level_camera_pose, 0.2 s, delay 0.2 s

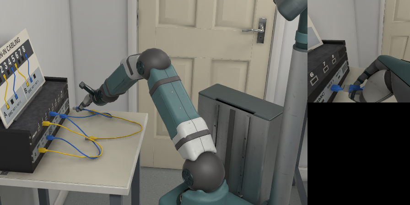R -282 839 1653, -69 71 13, 18 -1 98, 2, tips 15 35 124, 16 59 125, 7 45 63. Base. Camera 949, 1 44 90, 100 -1 0
R429710663431571513518499598002t500500500i500500500m500500500 B500500500

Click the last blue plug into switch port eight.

R423704680439579508513500599000t502520492i503479491
